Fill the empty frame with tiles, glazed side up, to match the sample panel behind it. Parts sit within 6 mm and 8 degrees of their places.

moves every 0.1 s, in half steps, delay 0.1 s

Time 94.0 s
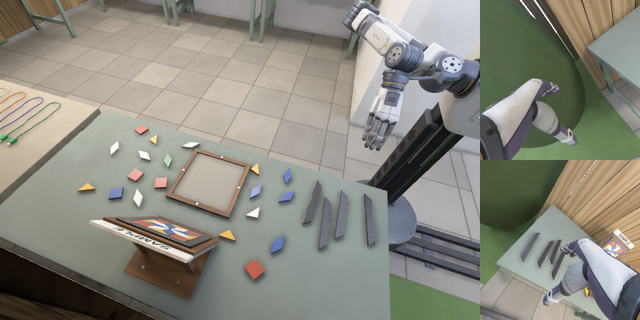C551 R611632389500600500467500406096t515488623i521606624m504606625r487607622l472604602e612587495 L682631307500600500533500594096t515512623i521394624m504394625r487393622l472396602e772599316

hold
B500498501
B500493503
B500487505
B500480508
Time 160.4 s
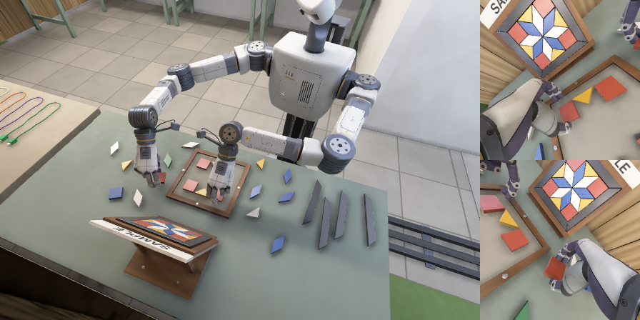C551 R429682378500600500507500400040t515519624i524573625m506573625r491541558l479539553e440645481 L484682365500600500533500595053t515487624i524419625m506419625r490459566l479460559e575638372

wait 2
Rr500501499l500501499 Li500499500m500501500
Lt500506501i498492501m499510497
Lt500515501i495484501m499529479
Lt500521499i494479499m500535460
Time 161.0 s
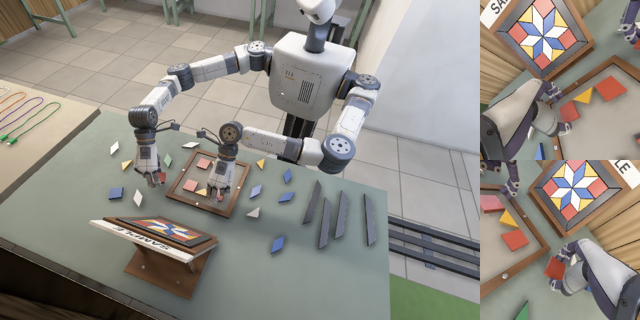C551 R429682378500600500507500400040t515519624i524573625m506573625r490542556l478541551e440645481 L484682365500600500533500595056t515491625i523414626m506426623r490459566l479460559e575638372

Lt501518497i494484497m500524456
Lm501508475
Lm501501489
Lt500502500m500500496
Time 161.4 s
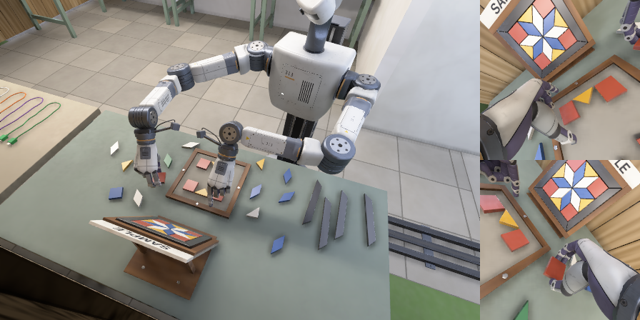C551 R429682378500600500507500400040t515519624i524573625m506573625r490542556l478541551e440645481 L484682365500600500533500595070t515511623i516395624m506456578r490459566l479460559e575638372

Lm500500496
L503500500t500489502i499510502m500500498
R508492503500502500500 L513500496500506500500t500483501i499518498
R521486505500504500500 L530500491500514500500t500486499i500516496
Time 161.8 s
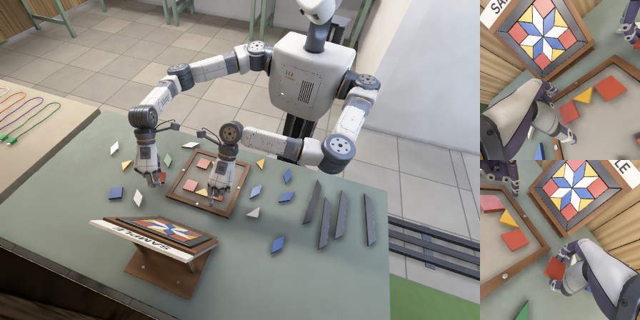C551 R429682378500600500507500400040t515519624i524573625m506573625r490542556l478541551e440645481 L485682365500600500533500594063t515506624i515400625m506456574r490459566l479460559e575638372

R539484507499506501500 L557502485500526500500t500490494i500513488
R556490510500510500500 L583502480501538499500t500490488i501512485e608500457
R574494515500514500500 L608502473503550500500t500489484i501511488e644500455
R589498519500516500500 L627502469503560500500t501489488i502510494e670504465
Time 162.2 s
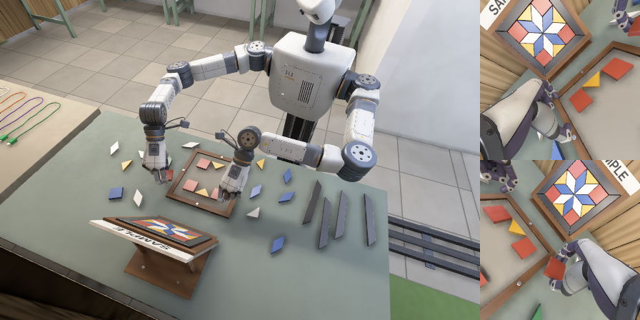C551 R438679380500600500501500400040t515519624i524573625m506573625r490542556l478541551e439645484 L497682362501600500552500585035t516489616i516422611m506456574r490459566l479460559e588638365

R593498520500516500500 L636504466503564497500t501488493i501508499e679504481
R594500519501516499500 L634504468503564497500e670502500
R591500519501516499500 L634502468503564497500t500500499i500502499e662496515
R591500519500516500500 L634502468503564497500t500500499i501504498m500500497r500500498l500500498
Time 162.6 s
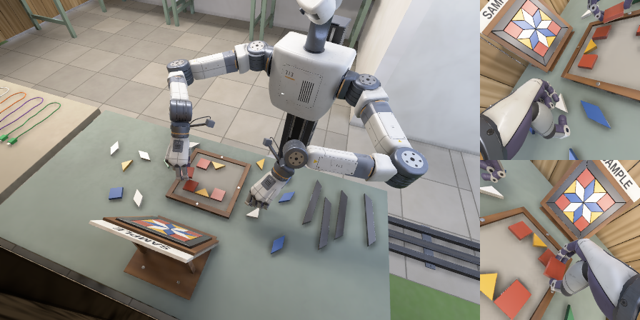C551 R457679384500600500489499401040t515519624i524573625m506573625r490542556l478541551e439645488 L525683355502600501584498555017t517476606i517431608m506456574r490459566l479460559e623639361

R591500519500516500500e505502479 L634504468503564497500t501500500i500501500m500501500r500500501l500501500
R593500517501518499500e505494473 L634502465501564499500i500500501m500500501
R591504519501518499500e510500464 L633506466501564499500t500499500i500500501r500500501l500500501
R591508519501516499500 L630510466501564499500t499497499i500503499m500499499r500500499l500499499
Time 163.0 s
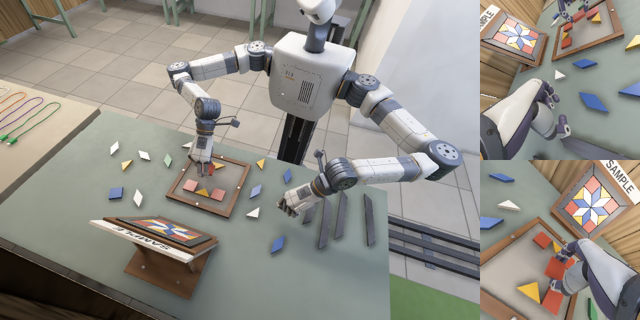C551 R476679388500600499477499403040t515519624i524573625m506573625r490542556l478541551e439645484 L552684349504600500599496513017t517477606i517432608m506457574r490460566l479461559e651638368

R579512517500514500500 L616518471503556497500t500498500i500499500m500499500r500501500l500500501
R566516512500512500500 L597522475500546497500m500500501l500500501
R544518509503508500500 L567520481500532497500m500500501r500500501
R527514505503504500500 L541516489501520499500
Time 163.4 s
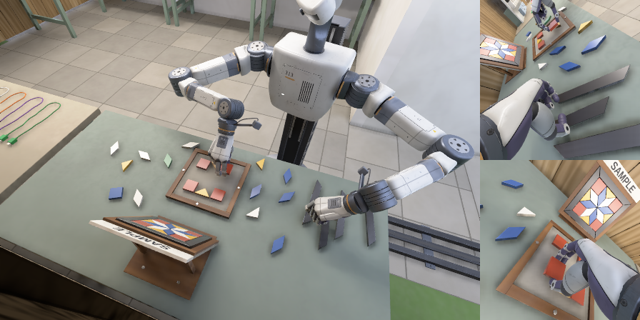C551 R491682391500600499468499405040t515519624i524573625m506573625r490542556l478541551e442647476 L574687343505600498597495476015t517475606i517432607m506456575r490460566l479461560e664639375

R511508503 L519510494501510499500
R507504502 L507504499
hold
hold
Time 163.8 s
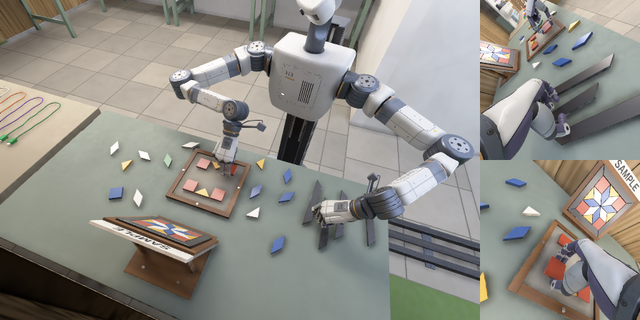C551 R494684391499600500467500406040t515519624i524573625m506573625r490542556l478541551e443649473 L578689342505600498595494470016t517475606i517431608m506456574r490460566l478461560e666639376

hold
R497504500500502500500 L500512500
R496510501 L500522500500502497500
R497520503 L500522500
R499526501 L499514499
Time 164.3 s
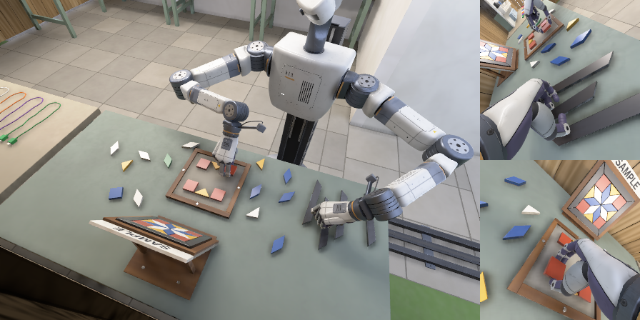C551 R493685392499600500466500406040t515519624i524573625m506573625r490542556l478541551e443649473 L578691342506600498595493469016t517475606i517431608m506456574r490460566l478461560e666640376

R500520500 L500510500
R500512500
hold
hold
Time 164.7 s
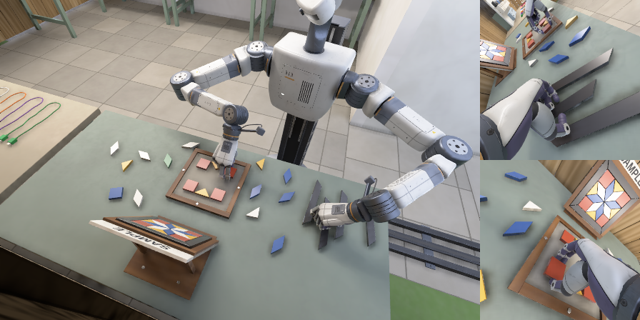C551 R493689392499600500466500406040t515519624i524573625m506573625r490542556l478541551e444651474 L578693342507600498595493469016t517475606i517431608m506456574r490460566l478461560e665641376

R500502500t501508499i500496500m500495499r500501500 Lt500495500i500505500
Rt500503500i500499500m500498500
Rt500499500i500501500m500501500r500499500 Li500505500
Rt500497500i500504500m500503500r500499500 Lt500501500i501505500
Rt500495500i500505500m500505500 Li500501500
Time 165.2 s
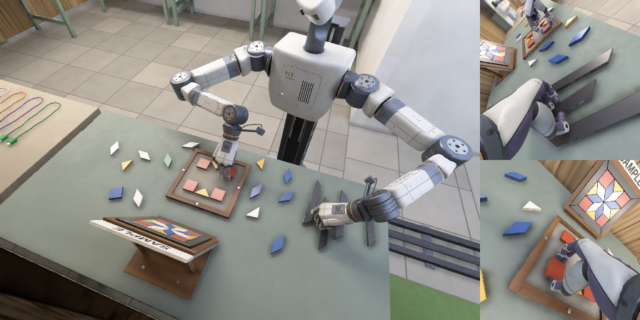C551 R493689392499600500466500406041t515518624i524574625m506574625r490542556l478541551e444651474 L578693342507600498595493469010t517471606i518435608m506456574r490460566l478461560e665641376

Rt500494500i500507500m500508500r500499504l500500503 Lt500499499i501503498m500500498r500500498l500500499
Rt500494500i500507500m500507500l500499503 Lt500496498i501504497m500500497r500500497l501500497
Ri500506500m500506500r500499507l501498506 Lm500500497
R500500500t500499500l500499503 L499498499t501494498i501507498m500500497r500500497l501499497
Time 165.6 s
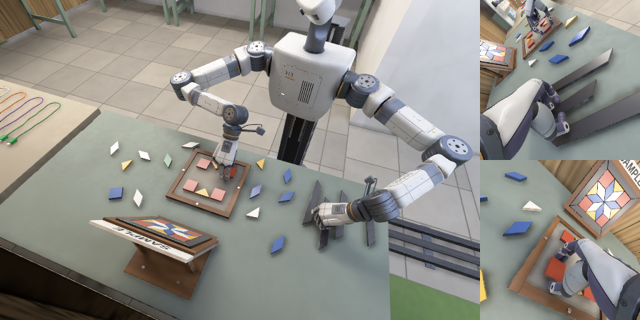C551 R493689392499600500466500406053t515512624i524580625m506581625r490541559l478541553e444651474 L578693342507600498595493469010t517472606i518437607m506456573r490460565l479461559e665641376

R500492500t500501500r500500504l500500503 L499482499t500494498m500500497r500500497l501500497
R497482500500502500500t500502500m500502500r500500503l500500503 L497462500i501507497m500500497
R487468501500506500500t500506500i499497500m500498500 L486448502499494501500t500494497m500500497r500500497l500500498
R473460503500512500500t500510500i499494500m500495500r500500498l501500499 L470446506499488501500
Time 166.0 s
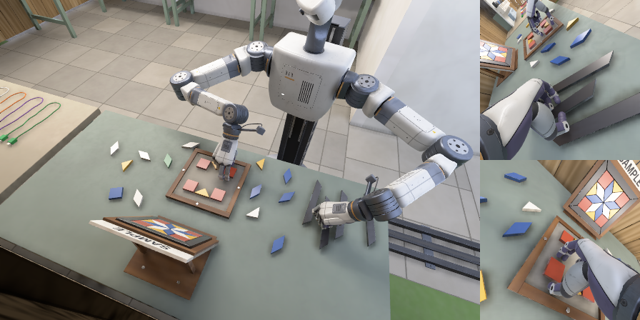C551 R493687392499600500466500406057t515511624i524583625m506584625r490540565l478540558e444651474 L578690342507600498595493469010t518471607i518437608m506456569r491460561l479461555e665640376

R446464504500524500500t500502500i500499500m500499500r500500501l501500501e490474515 L442458511501476501500m500500497r500500497l500500498e479484484
R419474504500536500500t500497500i501500500m500499500e488474522 L415472514501466501500
R395488508501546499500 L389486519500456500500m500500497r499499498l500499498
R379496509500552500500 L372494521500450503500
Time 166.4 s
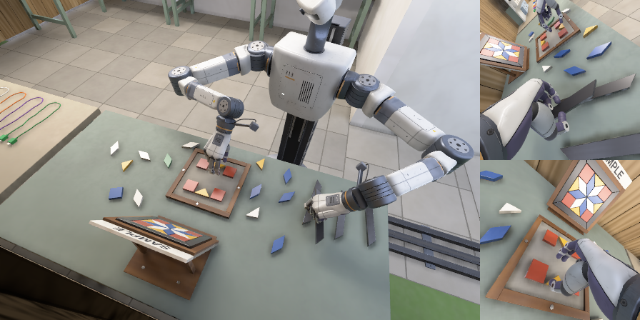C551 R483680392499600500451500413050t515516624i524581625m506582625r490540566l479539559e442646477 L567681344506600499599494484009t518471607i518437608m506456565r491460558l479460553e661637373

R372502510500556500500 L363498524498446504500
R372500510500558500500 L363498524498444504500m500499499r500499499l500499499
R372500510500558500500 L362498525498444504500e381492463
R371500508500556503500e497490508 L362500525497444503500e371490470
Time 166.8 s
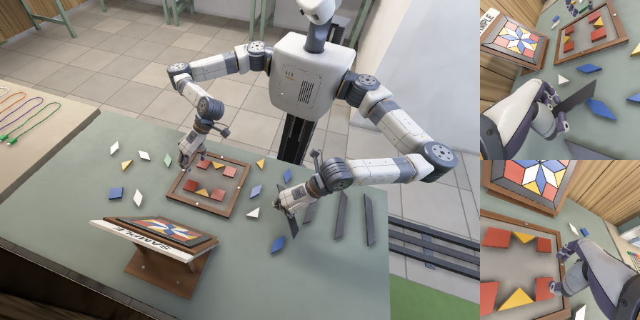C551 R458680394501600501422501438053t515513624i524581625m506581625r490540566l479539560e440645483 L540680349505600501598495521010t518471607i518437608m506456564r490459557l478459552e643637365

R374500508500556503500e499488501 L363500524497444503500r500498499e359492481
R372498510499558501500e502488493 L361498524497444503500e348494489
R372502510500558500500e503496483 L363500524497444503500e340496507
R374502508500556500500e505492473 L363500524497444503500e335494525
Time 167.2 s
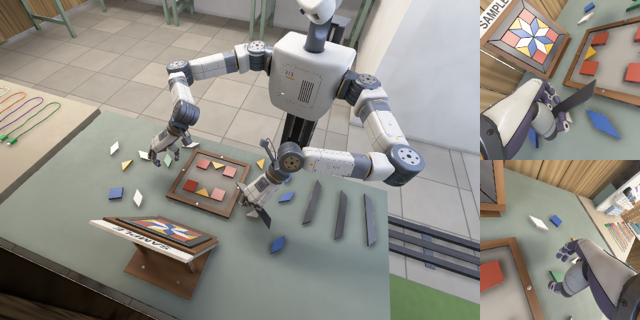C551 R431680396501600500403501474053t515513624i524581625m506581625r490540566l479539560e439644484 L512680354502600502582497557010t518471607i518437608m506455563r490457556l478459551e615635360

R374506508501556501500 L362504522497442503500e329494542
R374512508500556503500 L365508522496444501500e332496561
R387520507500550503500 L379514523497450500500e349502573
R409528505500540503500 L402518518497460500500e373506575
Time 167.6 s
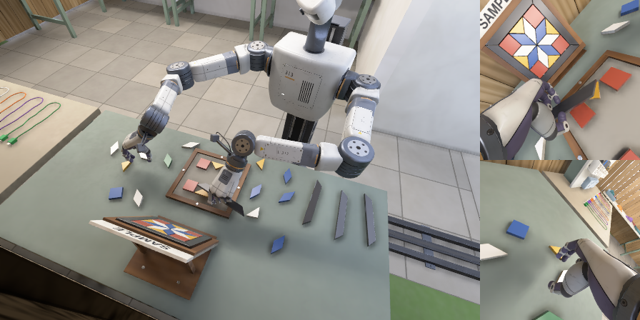C551 R405681398501600501401501514053t515513624i524581625m506581625r490540566l479539560e441642477 L484681358500600501554499584010t518471607i518437608m506455563r490457556l478459551e581634368

R439526502500528503500 L432520512497472500500e413508562
R465520500500518503500 L460516507497482500500e445504543
R483510499 L483510502499490501500
R494504500499502501500 L494502500
